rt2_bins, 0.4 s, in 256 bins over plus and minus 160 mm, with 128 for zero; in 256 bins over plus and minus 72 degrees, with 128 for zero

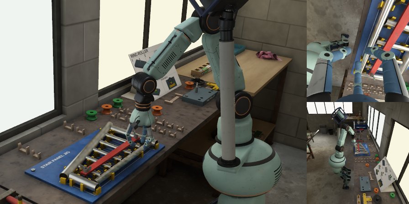R 216 331 947, -1 1 -100, 96 -28 -1, 40, tips 0 -28 147, 24 14 147, -25 14 147. Base. Camera -490 1555 1707, 44 -81 -38, -86 -50 7

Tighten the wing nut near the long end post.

0 157 81 132 128 128 180 184 128 128 128 128 128 128 128 128 128 128 128 128
